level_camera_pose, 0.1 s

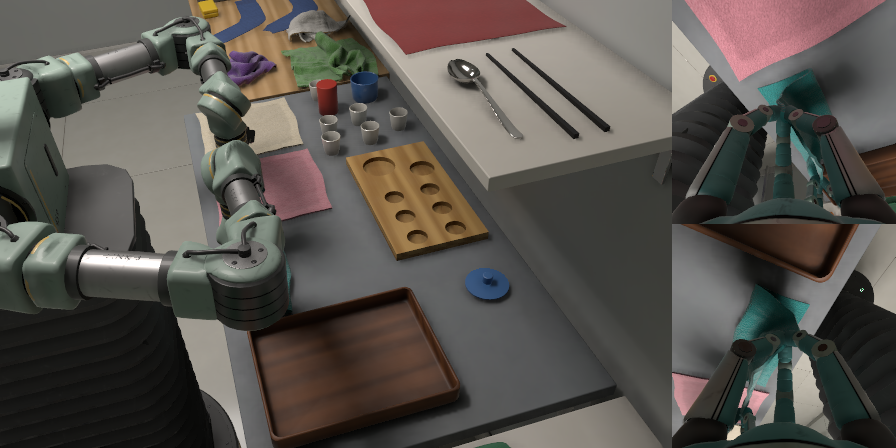R -201 814 821, 0 100 0, -99 0 -10, 0, tips 0 -5 148, 5 4 148, -10 7 148. L -237 805 1009, 0 100 0, 96 0 30, 1, tips 0 7 148, 8 -5 148, -8 -5 148. Base. Camera 899, -4 65 76, 100 6 0
R450703455500600500401500490000t500500500i500500500m500500500 L441701502500600500596500530001t500500500i500500500m500500500 B500500500

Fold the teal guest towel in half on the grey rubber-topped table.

R457699455500600500402500480016t500519488i478487483m523485483 L447698505500600500596500528018t500479487i476515482m524515482
